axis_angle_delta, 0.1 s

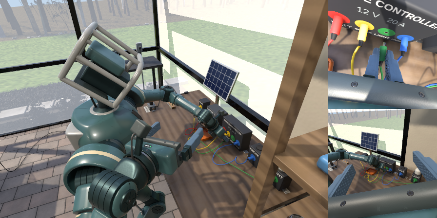R 273 -206 1283, 52 85 -7, 84 -50 18, 110. L 553 248 855, 60 7 -80, 34 -92 17, 13. Base. Camera 265 -578 1575, -4 85 -52, 100 1 -6

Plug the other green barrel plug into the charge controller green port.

right position: 0.0 0.0 0.0
left position: 0.1 0.1 0.1; rotation: 0.43 0.03 -0.90 0.1; gripper: 0.0
base: 0.0 0.0 0.0
